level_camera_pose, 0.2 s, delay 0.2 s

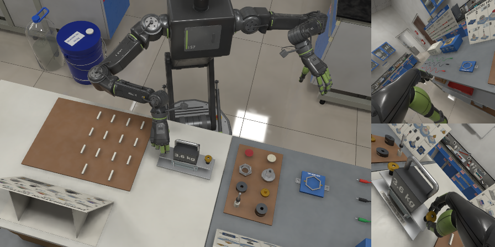R -64 1411 828, 0 100 0, 7 0 -100, 20, tips 14 30 124, 23 65 125, 6 65 125, -10 40 63, -21 40 56. L 551 1240 1030, 16 97 -20, -60 26 76, 96, tips 15 12 123, 21 -106 124, 4 -106 125, -13 -107 122, -28 -104 102. Base. Camera 1510, 1 83 56, 100 -2 0
R484853457500600500507500400020t500500500i500500500m500500500r500500500l500500500 L638810507516597480440526576096t500500500i500500500m500500500r500500500l500500500 B500500500

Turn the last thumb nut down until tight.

R485853457500600500480500402005t506539481i497482493m500481491r500500496l500501497
